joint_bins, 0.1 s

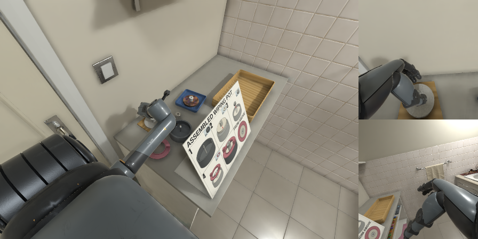R joints -21 50 32 127 -105 49 -135, 485 -295 379, 45 65 -61, 88 -44 18, 96, tips 17 -13 122, 29 106 123, 6 107 125, -18 107 121. L joints -5 17 4 98 -27 -80 117, 479 512 85, 46 15 -87, 30 -95 0, 42, tips 17 -18 123, 26 -76 125, 6 -76 124, -13 -40 67. Torso joints 744. Base. Head 38 49. Camera 112 48 695, 51 40 -76, 61 -79 0

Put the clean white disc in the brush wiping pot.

128 128 128 128 128 128 128 255 128 128 128 128 128 128 128 128 128 128 128 128 126 127 127 126 126 132 131 84 129 122 127 128 131 127 128 131 127 128 128 127 128 128 128 128 128 128
